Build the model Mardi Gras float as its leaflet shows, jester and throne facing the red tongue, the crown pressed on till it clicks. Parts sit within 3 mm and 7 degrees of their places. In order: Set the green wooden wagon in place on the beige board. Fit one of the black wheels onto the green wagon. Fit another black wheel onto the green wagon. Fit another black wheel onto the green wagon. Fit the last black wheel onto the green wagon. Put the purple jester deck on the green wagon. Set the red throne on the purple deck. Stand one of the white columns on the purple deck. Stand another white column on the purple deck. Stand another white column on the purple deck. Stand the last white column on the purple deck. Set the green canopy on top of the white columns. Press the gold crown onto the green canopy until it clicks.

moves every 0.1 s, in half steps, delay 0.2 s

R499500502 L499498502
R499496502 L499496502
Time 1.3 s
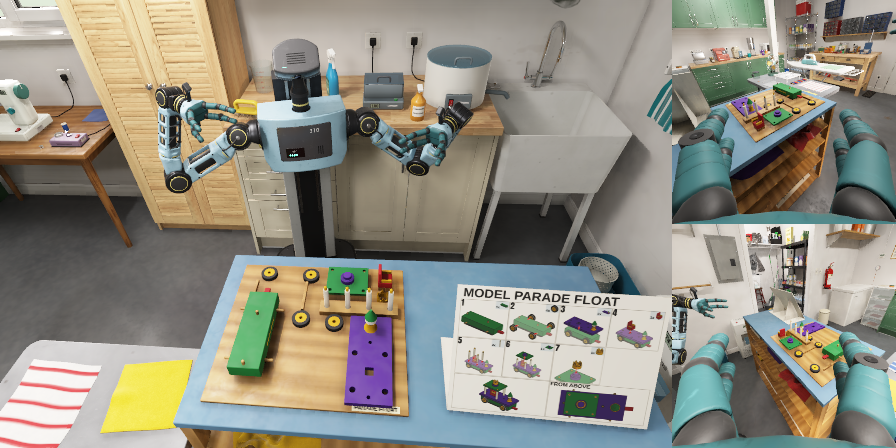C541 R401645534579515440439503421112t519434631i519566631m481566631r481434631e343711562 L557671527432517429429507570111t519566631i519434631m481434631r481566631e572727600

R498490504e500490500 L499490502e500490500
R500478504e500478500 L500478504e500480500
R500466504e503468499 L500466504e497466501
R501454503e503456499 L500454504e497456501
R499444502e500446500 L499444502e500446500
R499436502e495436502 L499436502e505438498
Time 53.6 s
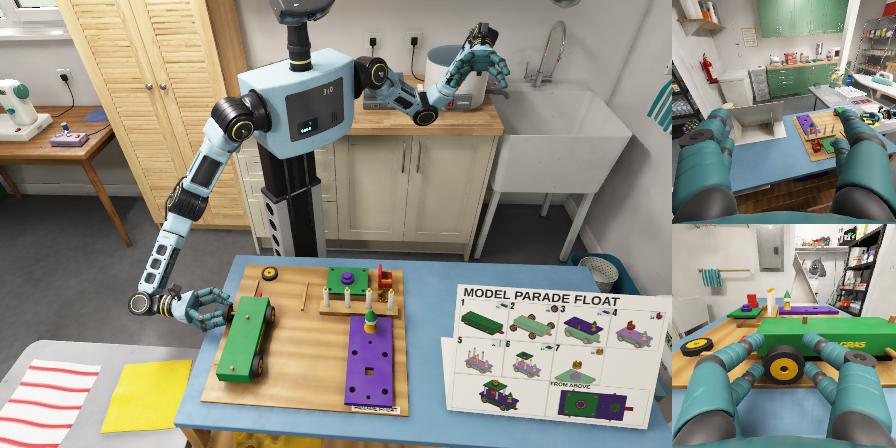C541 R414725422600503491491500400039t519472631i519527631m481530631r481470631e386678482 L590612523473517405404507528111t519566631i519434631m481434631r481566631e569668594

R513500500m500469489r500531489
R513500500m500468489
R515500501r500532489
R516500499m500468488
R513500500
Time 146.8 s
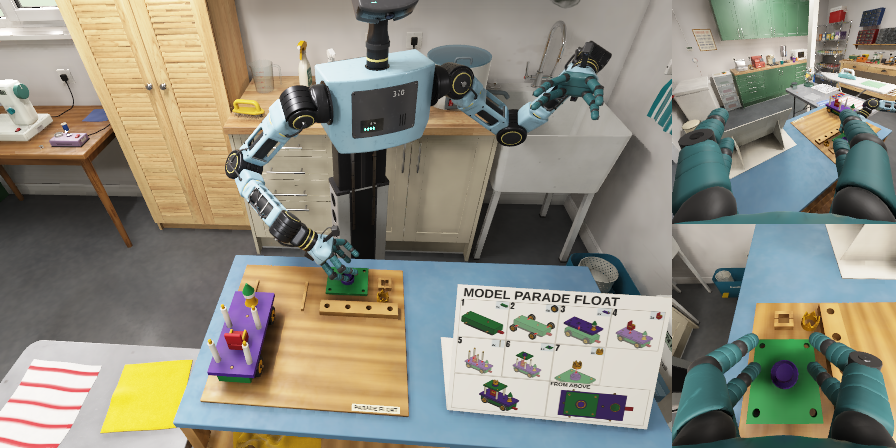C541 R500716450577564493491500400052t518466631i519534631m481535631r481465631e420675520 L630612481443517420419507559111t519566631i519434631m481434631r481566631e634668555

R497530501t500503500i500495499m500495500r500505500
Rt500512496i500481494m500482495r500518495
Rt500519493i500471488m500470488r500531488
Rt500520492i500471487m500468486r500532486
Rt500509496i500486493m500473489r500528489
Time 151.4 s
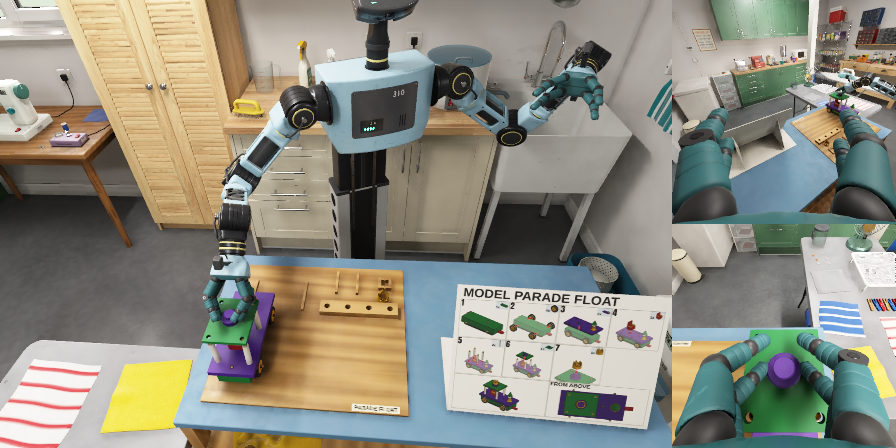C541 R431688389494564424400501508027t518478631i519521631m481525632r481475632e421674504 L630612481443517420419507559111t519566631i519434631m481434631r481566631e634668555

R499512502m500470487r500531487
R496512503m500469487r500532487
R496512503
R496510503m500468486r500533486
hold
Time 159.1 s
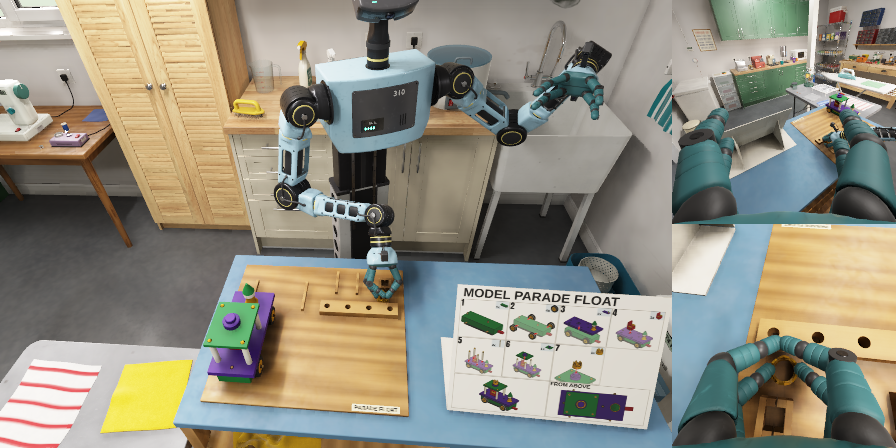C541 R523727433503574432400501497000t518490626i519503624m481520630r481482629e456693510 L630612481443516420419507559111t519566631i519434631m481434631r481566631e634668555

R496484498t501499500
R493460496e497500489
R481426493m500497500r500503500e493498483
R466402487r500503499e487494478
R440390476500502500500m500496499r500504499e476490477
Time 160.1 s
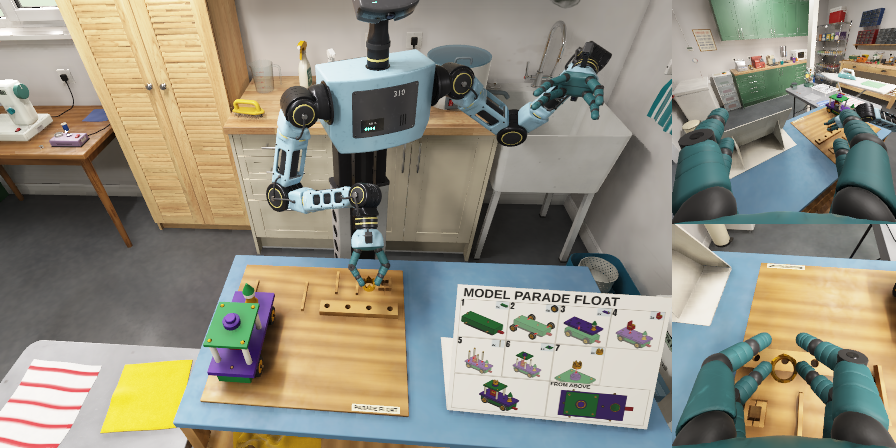C541 R508701426502574432400501498024t519480631i519520631m481521632r481478632e448690503 L630612481443516420419507559111t519566631i519434631m481434631r481566631e634668555

R367442444499506502500m500495498e444474487
R366446441497506501500r500505498e446472488
R366450441498508499500e452472489
R365454440e454470488
R364460442499506502500m500495498r500505498e460470486
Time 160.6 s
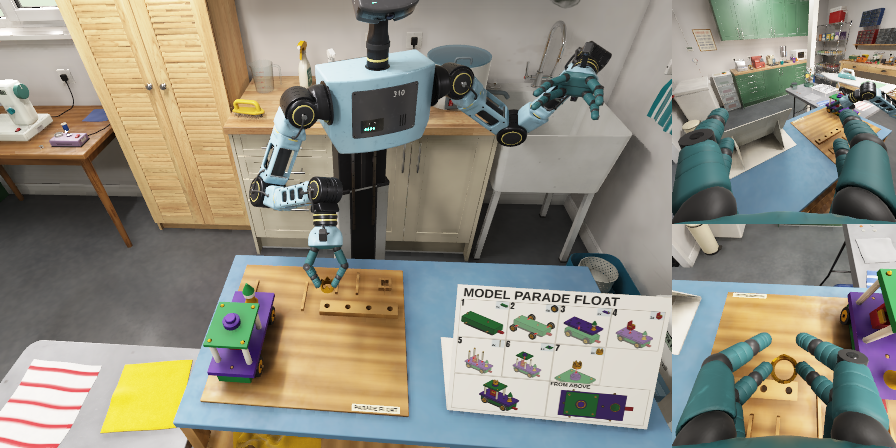C541 R480688413499573432400501502024t519480631i519520631m481521631r481479631e436684500 L630612481443516420419507559111t519566631i519434631m481434631r481566631e634668555

R362464441499506502500e463470484
R362468441499508502500m500494498r500506499e469470482
R364472442e471470478
R372480444e474472480
R386492451e480476483
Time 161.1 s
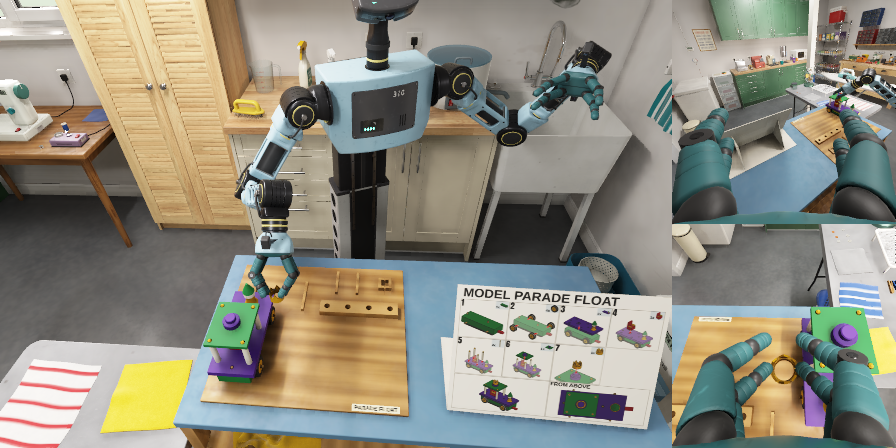C541 R454681400497574433400501506024t519480631i519520631m481521631r481479631e429679498 L630612481443516420419507559111t519566631i519434631m481434631r481566631e634668555

R417510464e488486492
R447522480r500507499
R477524493499502502500m500493499
Rr500507498
hold
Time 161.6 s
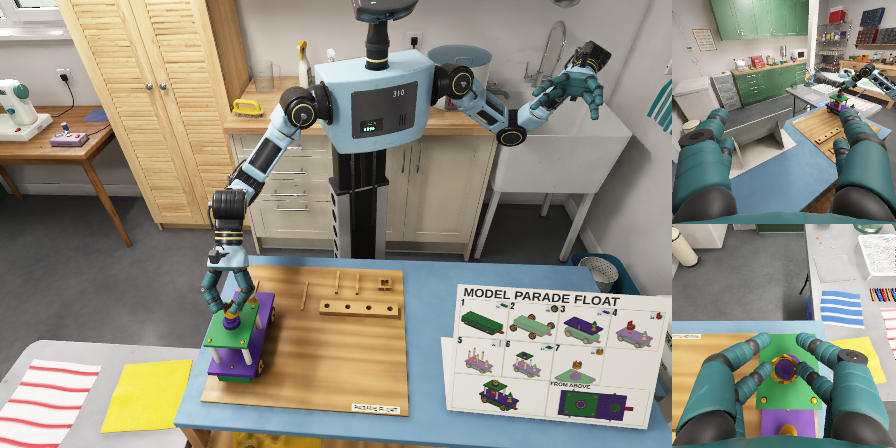C541 R431681390496574432400501507024t519480631i519520631m481521631r481479631e425675495 L629612480443517420419507559111t519566631i519434631m481434631r481566631e634668555

hold
hold
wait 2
R499500502498500499500m500492498
R499504502496500498500
R499508502
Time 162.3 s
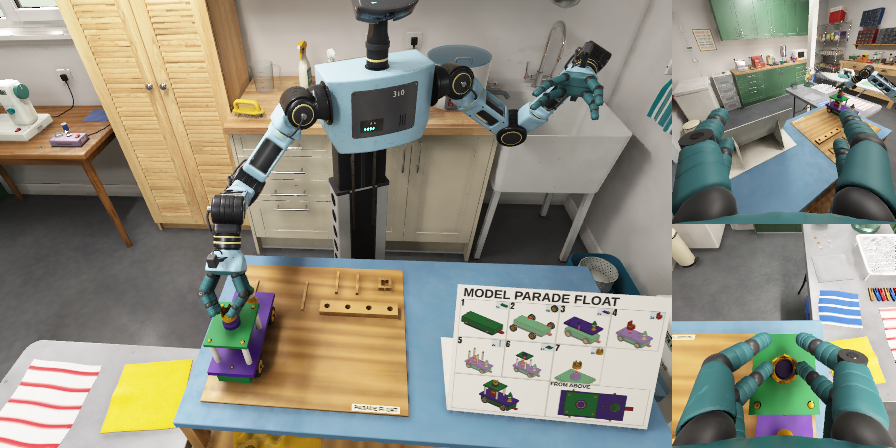C541 R431682389495573432400500508024t519480631i519520631m481521632r481480631e425675495 L630612480443517420419507559111t519566631i519434631m481434631r481566631e634668555

R499510502496500498500
R499510502m500492497
R499512502
R499512502
R501512503
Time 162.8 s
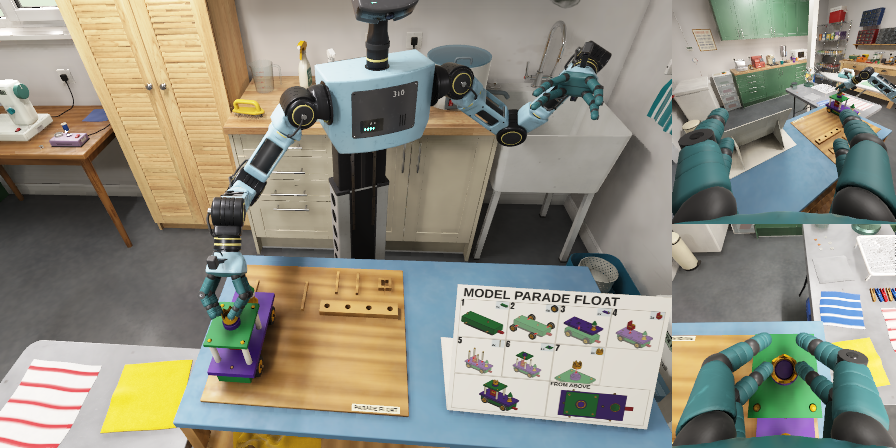C541 R431684389496572431400502508024t519480631i519520631m481520631r481479631e426676497 L630612481443517420419507559111t519566631i519434631m481434631r481566631e634668555

R501512503r500508497
R499514502
R498518499
R498520499m500492498
hold
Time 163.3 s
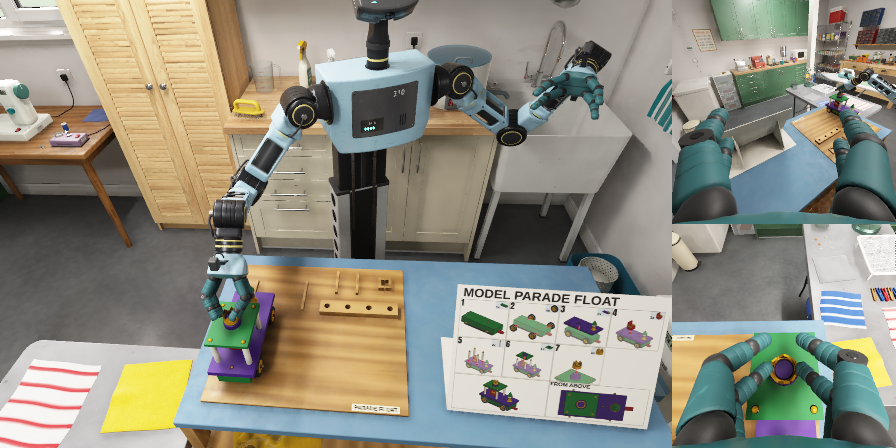C541 R431685389495571430400502508024t519480631i519520631m481520631r481479631e426677497 L630612481443516420419507559111t519566631i519434631m481434631r481566631e634668555

R497518501r500509498
R496502498
Rm500491499r500509499
hold
Rr500509499
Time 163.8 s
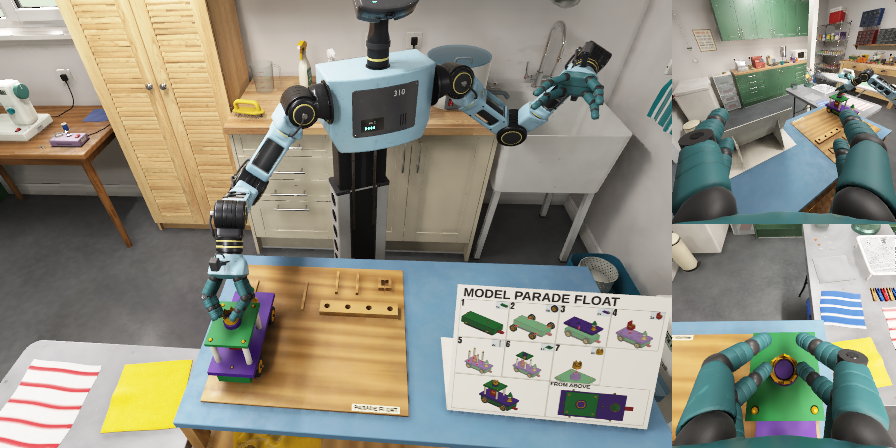C541 R431685390495572430400501508024t519480631i519520631m481521631r481479630e426677497 L630613481443516420419507559111t519566631i519434631m481434631r481566631e634668555

R499504502
hold
R499504502m500491498
Rr500509497
Rt500488500i500512500m500504499r500496499
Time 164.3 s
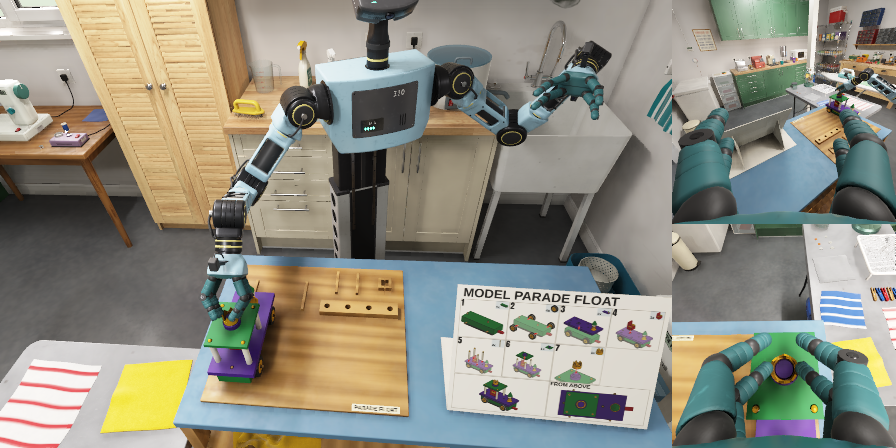C541 R431685389495572430400502508024t519480631i519520631m481521632r481480632e426677497 L630612481443516420419507559111t519566631i519434631m481434631r481566631e634668555

Rm500506498r500494498
R499502502m500508499r500492499
Rm500508499r500492499
Rm500506500r500493500
Rm500504501r500495501
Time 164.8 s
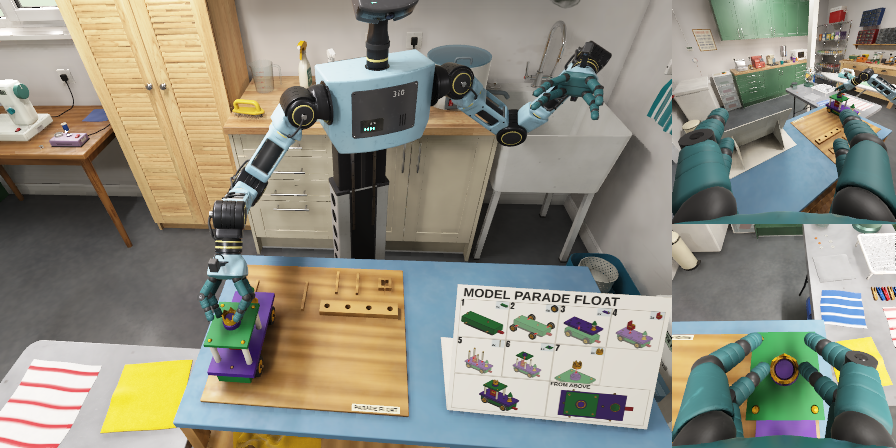C541 R431686389496572431400502508045t519469631i519530631m481525630r481475630e427677497 L630612480443517420419507559111t519566631i519434631m481434631r481566631e634668555

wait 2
Rm500501500
hold
R499490506
R500474513
R502452526t500489500i500511500m500511500r500489500
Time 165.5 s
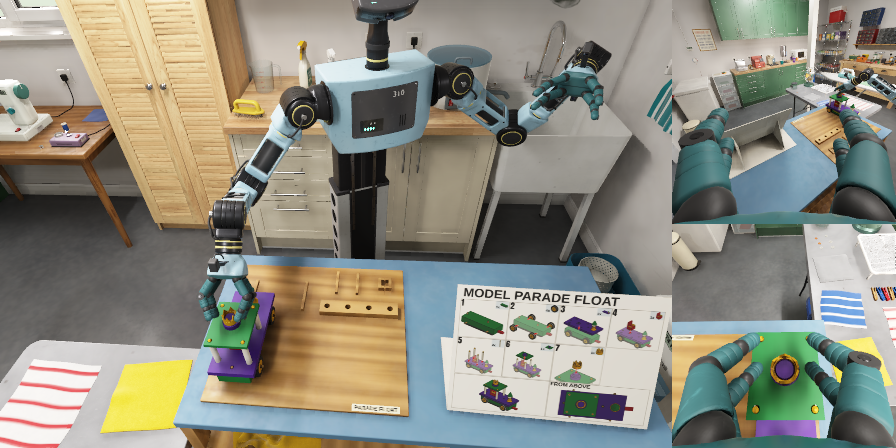C541 R431686389496572431400502508048t519468631i519532631m481532631r481468631e426677497 L630612480443517420419507559111t519566631i519434631m481434631r481566631e634668555

R508430542
R515418564
R523418586
R528432599
R531448601e497508537
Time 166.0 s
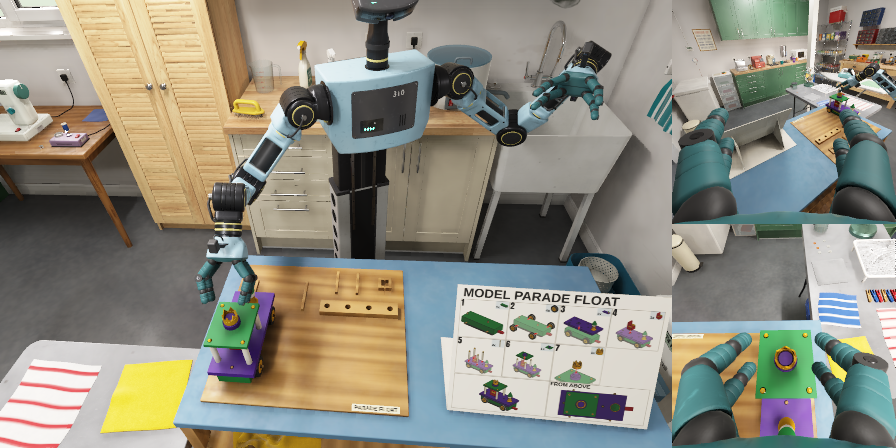C541 R433673397496571430400502508068t519457631i519542631m481542631r481458631e425676499 L630612480443517420419507559111t519566631i519434631m481434631r481566631e634668555

R531464590
R525476571
R517486547
R507494526
hold
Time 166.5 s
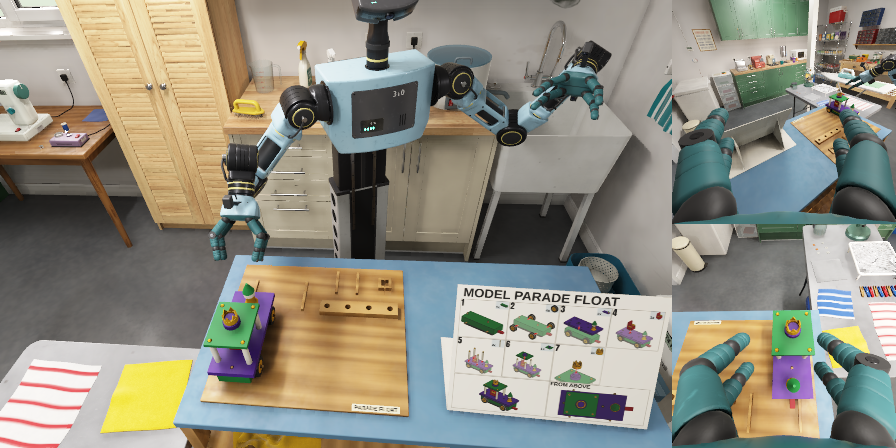C541 R439663416495571430400502508070t519457631i519543631m481543631r481457631e425679506 L630612481443517420419507559111t519566631i519434631m481434631r481566631e634668555

hold
hold
hold
hold
hold
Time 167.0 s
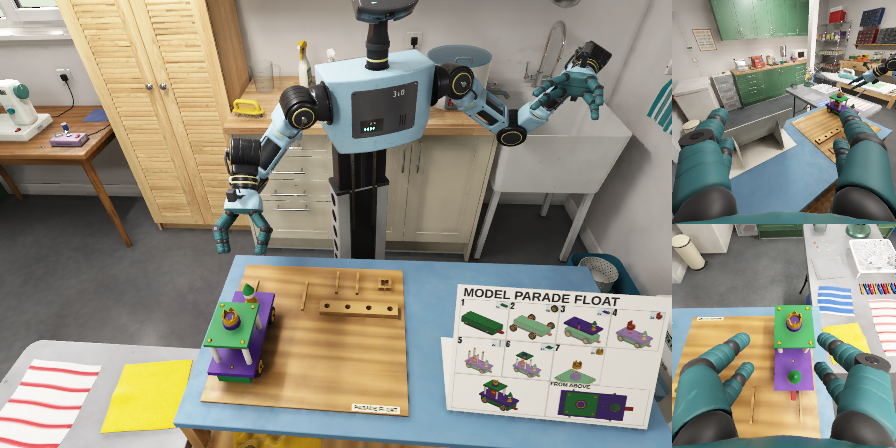C541 R439663418496572431400502508070t519457631i519543631m481543631r481457631e425679507 L630612480443517420419507559111t519566631i519434631m481434631r481566631e634668555

hold
hold
hold
hold
hold
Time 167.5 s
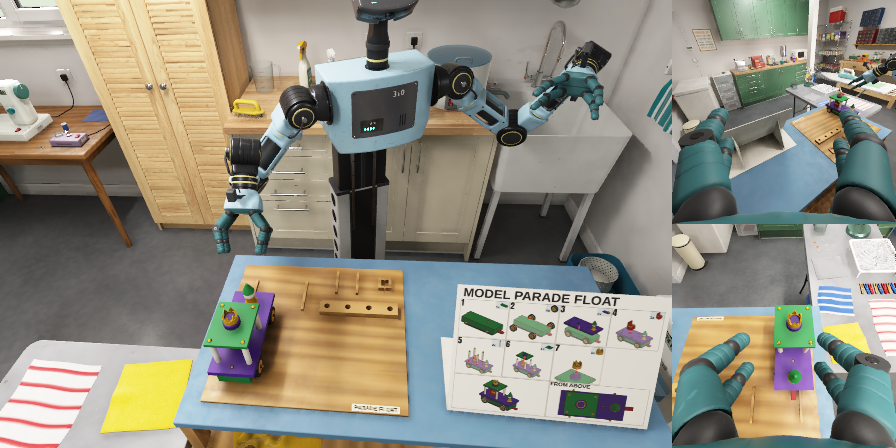C541 R439663418496572431400502508070t519457631i519543631m481543631r481457631e425679507 L630612481443517420419507559111t519566631i519434631m481434631r481566631e634668555

done
